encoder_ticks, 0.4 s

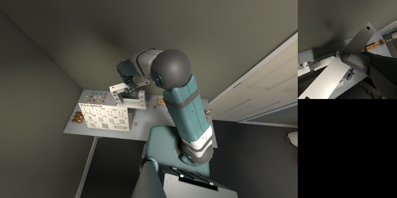R joints -53 33 100 48 110, 357 438 395, -33 50 -80, 44 -67 -60, 0, tips 82 62 84, 20 36 111, 5 40 110. Torso joints 875. Base. Head 12 62. Camera 3 187 1028, 46 10 -88, 22 -98 0
1445,2424,3180,2589,3295,0,82,62,84,20,36,111,5,40,110,875,0,0,2048,2190,2754

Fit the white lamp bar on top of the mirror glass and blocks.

1410,2491,3055,2642,3531,0,57,79,80,19,34,110,5,39,109,875,0,0,2048,2190,2754
